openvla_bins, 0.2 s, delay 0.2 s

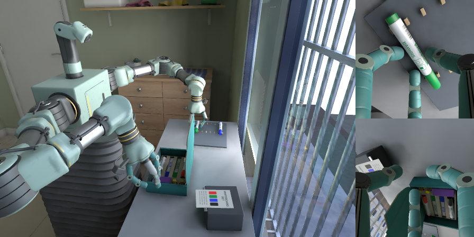R -76 187 688, 36 86 36, -54 -12 83, 39, tips 0 -28 146, 24 14 146, -24 14 146. L 104 37 1295, 2 90 44, 98 6 -17, 37, tips 0 26 147, 23 -13 146, -23 -13 147. Base. Camera 626, -2 -90 -44

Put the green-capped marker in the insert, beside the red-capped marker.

128 128 128 128 128 128 71 128 128 128 128 128 128 128 128 128 128 128 128 128 128 128 41 128 125 128 126 129 128 130 130 128 128 128 128
